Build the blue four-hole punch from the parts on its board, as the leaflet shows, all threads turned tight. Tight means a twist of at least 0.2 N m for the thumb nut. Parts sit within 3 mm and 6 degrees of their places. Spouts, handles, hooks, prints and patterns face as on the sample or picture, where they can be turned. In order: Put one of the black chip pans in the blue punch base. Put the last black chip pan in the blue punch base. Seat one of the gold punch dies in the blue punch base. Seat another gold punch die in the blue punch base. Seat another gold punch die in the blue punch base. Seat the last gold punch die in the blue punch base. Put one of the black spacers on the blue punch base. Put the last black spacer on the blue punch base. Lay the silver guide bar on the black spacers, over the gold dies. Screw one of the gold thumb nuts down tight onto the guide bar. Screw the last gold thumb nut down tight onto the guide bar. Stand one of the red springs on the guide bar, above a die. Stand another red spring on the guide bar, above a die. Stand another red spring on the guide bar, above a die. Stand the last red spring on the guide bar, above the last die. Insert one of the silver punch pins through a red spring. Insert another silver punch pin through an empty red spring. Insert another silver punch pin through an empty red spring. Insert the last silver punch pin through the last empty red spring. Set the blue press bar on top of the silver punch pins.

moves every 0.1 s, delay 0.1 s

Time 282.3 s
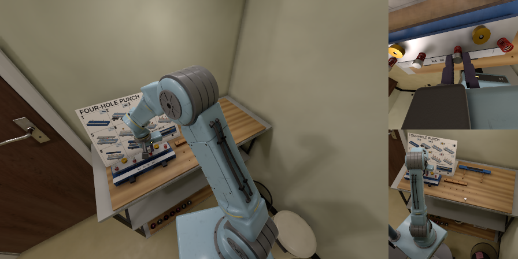C545 R444637350498600498585503552016e496536312 E488545

R500502500499500500508
hold
R500501500
hold
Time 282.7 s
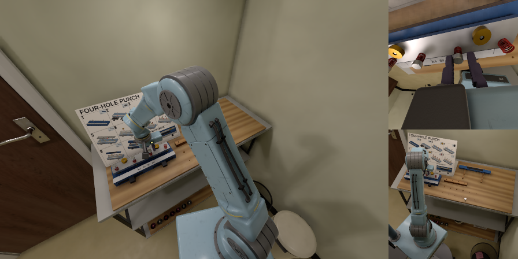C545 R444637350498600498585503552024e496537313 E488545

hold
R499499500
R499497499
R499491499
R501483500
R509472502
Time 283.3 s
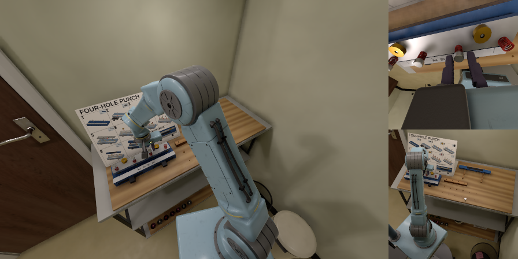C545 R444635350498600498585503552024e497536312 E488545

R521467504
R536478507501500500500
R547496509
R552506510500500499500
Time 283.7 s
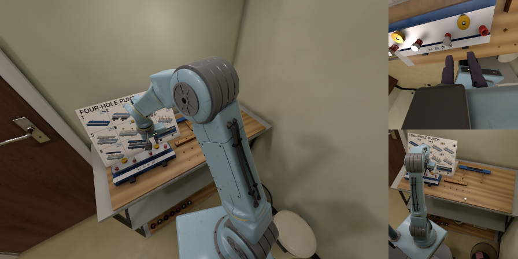C545 R455624352497600499585503552024e508529307 E488545

R553508510
R553509510
R554509511
R554509511501500499500
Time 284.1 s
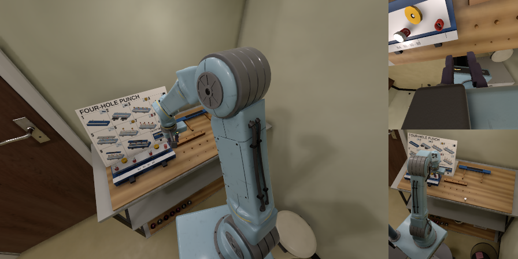C545 R476627355498600498585503552024e516527306 E488545

R553509510
R552509509
R553509510
R553509510
